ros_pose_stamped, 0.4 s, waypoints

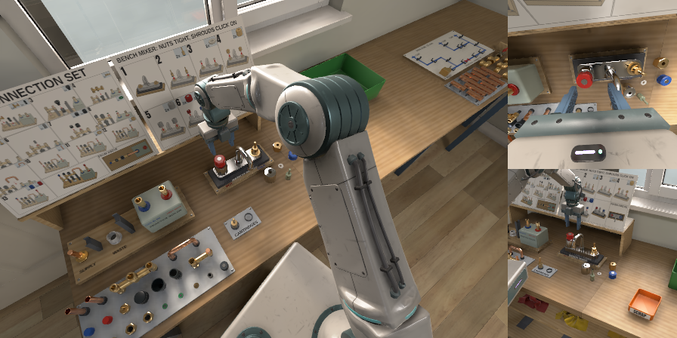R 261 586 184, 0 1 -100, 96 -27 0, 58. Base. Head 41 58. Camera -25 196 797, 40 35 -85, 66 -75 0
pose: {position: {x: 0.2612, y: 0.5857, z: 0.1837}, orientation: {x: -0.797, y: -0.604, z: -0.003, w: 0.002}}
gripper: {position: 0.0580}
base: {forward: 0.0000, left: 0.0000, turn_left: 0.000}
head: {pan: 0.718, tilt: 1.012}

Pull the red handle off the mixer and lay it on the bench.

pose: {position: {x: 0.2424, y: 0.5904, z: 0.1199}, orientation: {x: -0.798, y: -0.603, z: -0.002, w: 0.006}}
base: {forward: -0.0001, left: 0.0000, turn_left: 0.000}
head: {pan: 0.716, tilt: 1.011}
